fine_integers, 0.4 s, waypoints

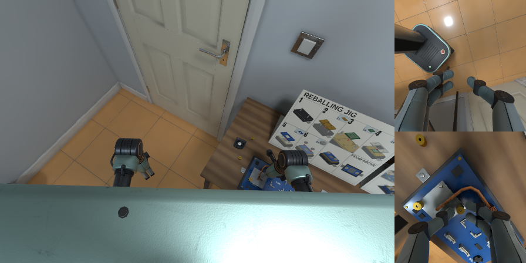R 301 -309 48, 0 0 -100, 40 -92 0, 19, tips 0 -19 146, 12 18 147, -12 17 147. L 307 231 82, -3 3 -100, 77 64 -1, 24, tips 0 21 145, 12 -20 147, -12 -20 146. Base. Camera 113 1 872, 44 1 -90, 3 -100 0
30081,-30926,4793,-30727,-6463,16,1926,0,-1889,14558,1152,1759,14657,-1151,1735,14677,30655,23094,8186,-13085,-28105,-154,2381,0,2088,14519,1151,-1980,14664,-1151,-2025,14648,0,0,0

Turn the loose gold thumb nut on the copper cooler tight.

30131,-30899,4637,-30668,-6682,45,1265,0,-1390,14558,1152,1259,14657,-1152,1236,14677,30659,23088,8183,-13088,-28113,-152,2398,0,2098,14517,1151,-1999,14682,-1151,-1992,14658,-2,-1,-1
